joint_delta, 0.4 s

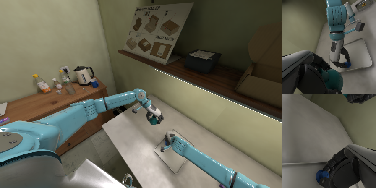R joints 46 13 -88 73 13 -48 63, 456 -2 825, 0 0 -100, 93 38 0, 11, tips 14 32 125, 21 60 126, 4 55 125. L joints 52 34 -61 81 84 -62 -48, 479 125 970, 0 0 -100, -17 98 0, 45, tips 15 -16 124, 21 -77 125, 4 -77 125. Torso joints 447. Base. Camera 106 37 1515, 69 34 -64, 44 -90 0

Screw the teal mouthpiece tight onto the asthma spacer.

R506509503525507482497489t502513497i500490497m500497499 L500500500500500500500485t504465490i499522494m501514496 B500500500
